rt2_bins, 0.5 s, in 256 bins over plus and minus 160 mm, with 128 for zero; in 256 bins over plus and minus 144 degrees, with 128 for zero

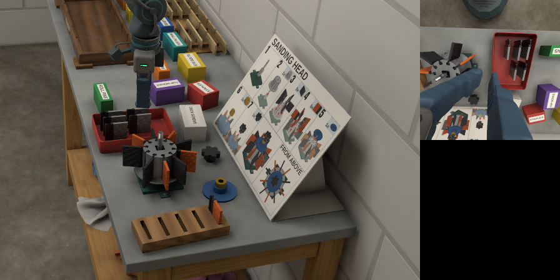R 638 76 156, 0 0 -100, 26 96 0, 17. Camera 291 -1296 993, 30 78 -55, 95 -31 8

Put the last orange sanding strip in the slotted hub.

0 175 48 121 128 128 107 207
